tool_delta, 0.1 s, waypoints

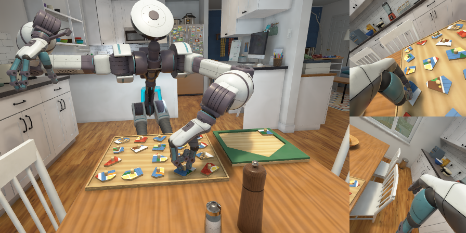R -530 95 781, 0 100 0, -29 0 -96, 119, tips 21 -14 152, 30 130 154, 6 130 155. L 18 371 604, 1 100 1, 94 -1 34, 0, tips 21 -42 153, 24 -70 154, 9 -54 90. Base. Camera 407, -1 31 95, 100 4 0

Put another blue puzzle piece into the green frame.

R500500500t500500500 L502506468500500500501t501492498i501508498m500500496 B501500500
